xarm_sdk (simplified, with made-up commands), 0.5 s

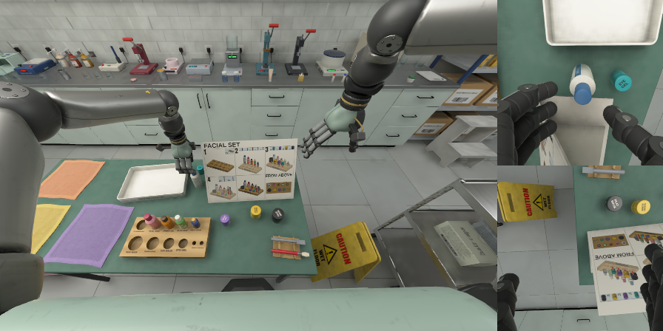R 496 -260 385, 0 0 -100, 0 100 0, 126, tips 0 -75 145, 23 74 147, 0 74 147, -23 74 147. L 622 253 170, -1 0 -100, 100 1 -1, 48, tips 0 34 145, 23 -32 147, 0 -32 147, -23 -32 146. Base. Camera 134 -2 744, 64 -2 -77, -2 -100 0
right.set_servo_cartesian([496.4, -259.9, 384.7, 180.0, -0.1, -180.0])
right.set_gripper_position(850)
right.move_thumb(0.0, -75.3, 145.1)
right.move_index(23.0, 73.6, 146.7)
right.move_middle(0.0, 73.6, 146.7)
right.move_ring(-23.0, 73.6, 146.7)
left.set_servo_cartesian([621.8, 253.5, 170.2, -179.7, 0.0, 90.4])
left.set_gripper_position(324)
left.move_thumb(0.0, 33.7, 144.8)
left.move_index(23.0, -31.7, 146.6)
left.move_middle(0.0, -32.0, 146.7)
left.move_ring(-23.0, -31.9, 146.3)
base.move(0.0, 0.0, 0.0)

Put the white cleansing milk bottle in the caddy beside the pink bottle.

right.set_servo_cartesian([496.2, -259.8, 384.8, 180.0, 0.0, -180.0])
left.set_servo_cartesian([623.0, 249.2, 162.4, -179.9, 0.1, 90.4])
left.set_gripper_position(326)
left.move_thumb(0.0, 34.1, 144.4)
left.move_index(23.0, -32.0, 146.4)
left.move_middle(0.0, -32.1, 146.6)
left.move_ring(-23.0, -31.8, 146.1)
base.move(0.1, 0.0, 0.0)
